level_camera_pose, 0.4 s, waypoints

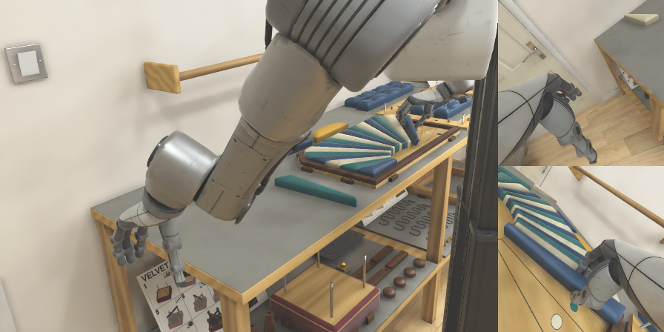R 558 542 1645, -35 93 12, -93 -36 7, 31, tips 15 26 134, 25 73 135, 6 73 135, -11 73 131. L -179 429 650, 0 100 0, 78 0 -63, 104, tips 9 10 133, 25 -112 135, 6 -113 135, -11 -113 131. Base. Camera 1403, -2 38 93, 100 7 0
R639635661465593512407464507031t500500500i500500500m500500500r500500500 L455607412500600500578500437104t500500500i500500500m500500500r500500500 B500500500

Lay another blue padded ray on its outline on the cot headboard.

R639635661459590513410458507040t499496500i500506500m500507500r500507500
